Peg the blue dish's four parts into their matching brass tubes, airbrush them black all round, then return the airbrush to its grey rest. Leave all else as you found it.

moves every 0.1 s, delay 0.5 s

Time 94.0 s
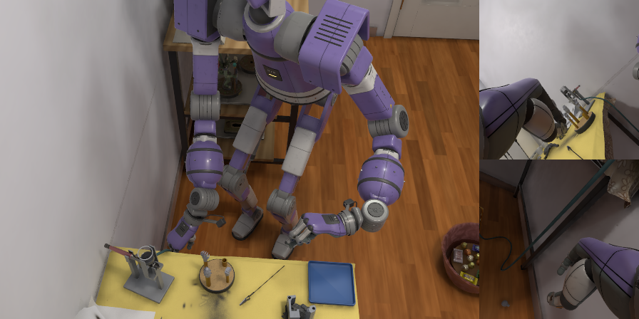C549 R449842447494599508428501431021t515522624i515572625m506543574r490540566e468752523 L528768411430564468567574502000t515462623i519451625m506456568r490459560e600739492

R498500503500501500500 B501500504
R497500503 B501500505
R496500504500502500500 B501501506
R496500506 B501501508
R496500507500502500500 B502501510
R494500508500502500500 B502500511
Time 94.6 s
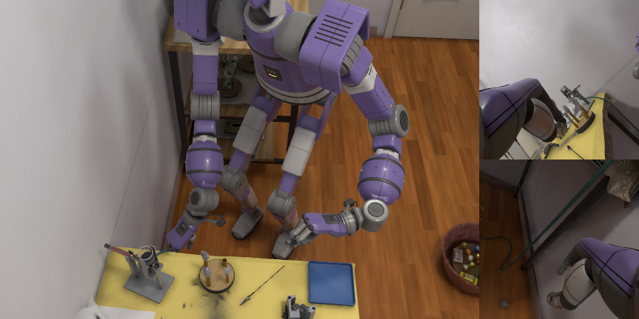C549 R449842447494599508428501430021t515521624i515572625m506543574r490540566e468752523 L529768411430564468567574502000t515462623i519451625m506456568r490459560e600739492

R493500508500503500500 B502500512
R493501510 B502501513
R493500510500503500500 B503501514
R492500511500503500500 L500500500 B503501515
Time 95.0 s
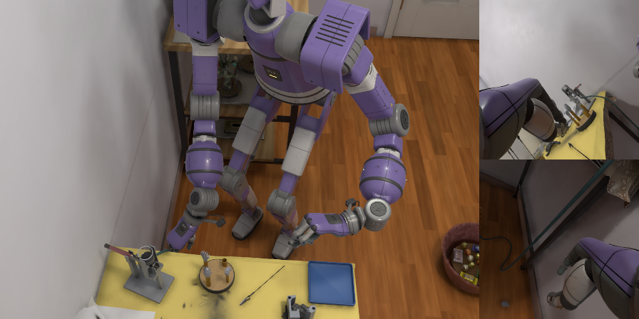C549 R449842447494599508428501431021t515521624i515572625m506543574r490540566e468752524 L531768411431564467567574503000t515462623i519451625m506456568r490459560e601739493

R491500511500503500500 Li500498500 B503501516
R490500512500504500500 B503501518
R491500513500504500500 B503501518
R490500514500504500500 B503501520
